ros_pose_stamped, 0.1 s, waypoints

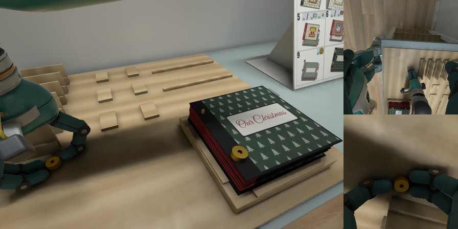R 384 88 9, 0 1 -100, -38 92 0, 22, tips 0 -20 129, 12 19 131, -12 19 131. L 289 343 354, 1 0 -100, 100 0 1, 126, tips 0 75 145, 12 -74 147, -12 -74 147. Base. Head -22 42. Camera 186 -31 244, 69 -28 -67, -37 -93 0
right_pose: {position: {x: 0.3845, y: 0.0883, z: 0.0085}, orientation: {x: -0.195, y: 0.981, z: 0.003, w: 0.002}}
right_gripper: {position: 0.0221}
right_thumb: {thumb_x: 0.0000, thumb_y: -0.0201, thumb_z: 0.1292}
right_index: {index_x: 0.0115, index_y: 0.0191, index_z: 0.1306}
right_middle: {middle_x: -0.0115, middle_y: 0.0191, middle_z: 0.1306}
left_pose: {position: {x: 0.2891, y: 0.3427, z: 0.3542}, orientation: {x: 0.706, y: 0.708, z: 0.004, w: 0.002}}
left_gripper: {position: 0.1261}
left_thumb: {thumb_x: 0.0000, thumb_y: 0.0751, thumb_z: 0.1454}
left_index: {index_x: 0.0115, index_y: -0.0740, index_z: 0.1466}
left_middle: {middle_x: -0.0115, middle_y: -0.0740, middle_z: 0.1465}
base: {forward: 0.0000, left: 0.0000, turn_left: 0.000}
head: {pan: -0.384, tilt: 0.734}

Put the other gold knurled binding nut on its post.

right_pose: {position: {x: 0.3836, y: 0.0884, z: 0.0089}, orientation: {x: -0.192, y: 0.981, z: 0.002, w: 0.003}}
right_gripper: {position: 0.0108}
right_thumb: {thumb_x: 0.0000, thumb_y: -0.0157, thumb_z: 0.1293}
right_index: {index_x: 0.0115, index_y: 0.0114, index_z: 0.1306}
right_middle: {middle_x: -0.0115, middle_y: 0.0114, middle_z: 0.1306}
left_pose: {position: {x: 0.2899, y: 0.3426, z: 0.3540}, orientation: {x: 0.706, y: 0.708, z: 0.005, w: 0.003}}
base: {forward: -0.0002, left: 0.0001, turn_left: 0.000}
head: {pan: -0.368, tilt: 0.722}
